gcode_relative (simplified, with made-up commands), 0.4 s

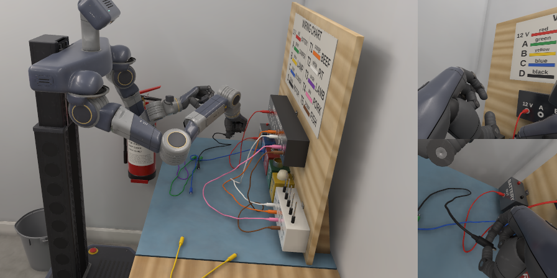R 557 67 148, -1 -2 -100, 39 92 -2, 0, tips 16 36 105, 19 56 107, 7 45 63, -10 42 56, -22 42 51. L 478 131 276, 96 -1 -27, -21 -67 -71, 11, tips 18 -28 106, 18 -65 108, 6 -43 74, -10 -40 66, -21 -39 60. Base. Camera 465 -1362 786, 0 91 -41, 100 3 7

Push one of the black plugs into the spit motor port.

T1 G91 G1 X5.0 Y-1.6 Z10.5 A-0.5 B0.3 C0.0 S0.0
T2 G91 G1 X8.1 Y-39.5 Z-68.8 A-0.2 B4.3 C-0.9 S11.2
